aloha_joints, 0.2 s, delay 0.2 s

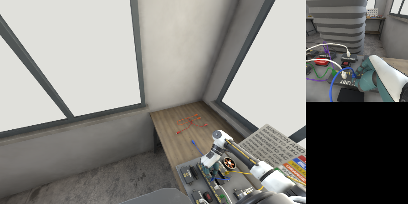R joints -14 55 96 98 -104 -67, 169 -387 55, -60 7 -80, 8 100 3, 0, tips 15 36 124, 16 56 125, 7 45 63, -10 43 56, -22 42 51. Torso joints 442. Base. Camera 84 -41 738, 75 -19 -63, -25 -97 -1
[-0.249, 0.951, 1.675, 1.718, -1.818, -1.164, 0.00, 0.015, 0.036, 0.124, 0.016, 0.056, 0.125, 0.007, 0.045, 0.063, -0.010, 0.043, 0.056, -0.022, 0.042, 0.051, 0.442, 0.000, 0.000, 0.000]

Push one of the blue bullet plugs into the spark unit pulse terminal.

[-0.252, 0.958, 1.681, 1.722, -1.815, -1.161, 0.00, 0.018, 0.055, 0.117, 0.019, 0.036, 0.116, 0.007, 0.045, 0.064, -0.010, 0.043, 0.056, -0.022, 0.042, 0.051, 0.442, 0.000, 0.000, 0.000]
